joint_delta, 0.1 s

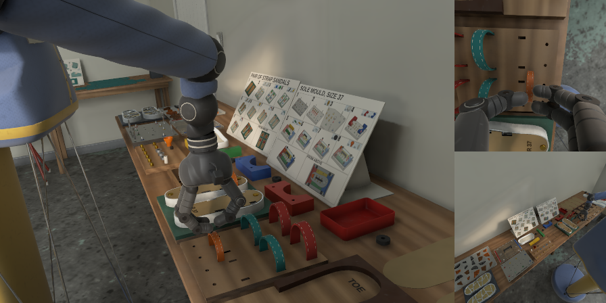R joints 91 64 -112 123 -72 -12 -47, 567 -385 56, 0 0 -100, -97 -25 0, 6, tips 0 -15 159, 15 13 160, -15 13 160. Torso joints 782. Base. Camera 589 -1138 474, 3 95 -32, 99 -6 -9

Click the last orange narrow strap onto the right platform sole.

R495499499498504495499500t500500500i500500500m500500500 B500500500
